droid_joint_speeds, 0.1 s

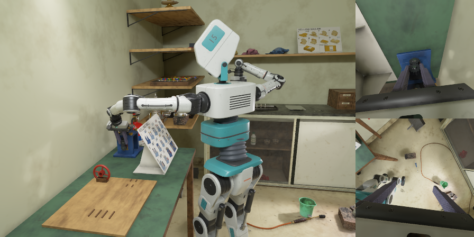R joints 168 83 -135 118 -66 115 -143, 300 -400 339, 0 0 -100, 0 -100 0, 128. L joints 100 67 -118 75 -62 56 132, 550 430 111, 28 -30 -91, 72 70 -1, 35. Torso joints 389. Base. Camera -958 1050 659, 79 -56 -24, -58 -81 -2

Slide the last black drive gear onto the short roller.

[0.00, 0.00, 0.00, 0.00, 0.00, 0.00, 0.00, 0.00, 0.00, -0.01, 0.00, 0.00, 0.00, 0.00, 0.01, 1.00, 0.000, 0.000, 0.000, 0.00]
